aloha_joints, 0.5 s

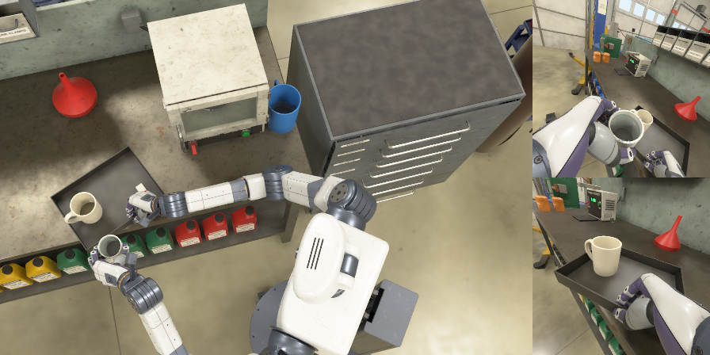R joints 38 12 -47 79 9 -59 76, 673 -17 28, 19 43 -88, 94 -33 5, 0, tips 15 41 124, 20 53 125, 4 52 124, -13 49 122, -27 50 109. L joints 31 23 -22 116 20 -76 83, 620 120 237, 40 -65 -64, -85 -52 0, 51, tips 15 -12 124, 22 -78 126, 4 -78 126, -12 -72 122, -28 -73 109. Torso joints 791. Base. Camera 124 279 1794, 12 -32 -94, -91 -42 3
[0.541, 0.403, -0.383, 2.026, 0.343, -1.333, 1.449, 0.53, 0.015, -0.012, 0.124, 0.022, -0.078, 0.126, 0.004, -0.078, 0.126, -0.012, -0.072, 0.122, -0.028, -0.073, 0.109, 0.667, 0.217, -0.822, 1.387, 0.150, -1.023, 1.329, 0.00, 0.015, 0.041, 0.124, 0.020, 0.053, 0.125, 0.004, 0.052, 0.124, -0.013, 0.049, 0.122, -0.027, 0.050, 0.109, 0.791, 0.000, 0.000, 0.000]

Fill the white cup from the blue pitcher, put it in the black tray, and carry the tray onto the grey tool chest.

[0.541, 0.403, -0.383, 2.029, 0.342, -1.335, 1.450, 0.38, 0.016, -0.034, 0.121, 0.021, -0.065, 0.124, 0.004, -0.068, 0.124, -0.012, -0.069, 0.121, -0.028, -0.072, 0.109, 0.644, 0.234, -0.819, 1.438, 0.146, -1.049, 1.336, 0.00, 0.018, 0.072, 0.108, 0.020, 0.033, 0.115, 0.005, 0.045, 0.120, -0.012, 0.044, 0.119, -0.027, 0.050, 0.109, 0.791, 0.000, 0.000, 0.000]
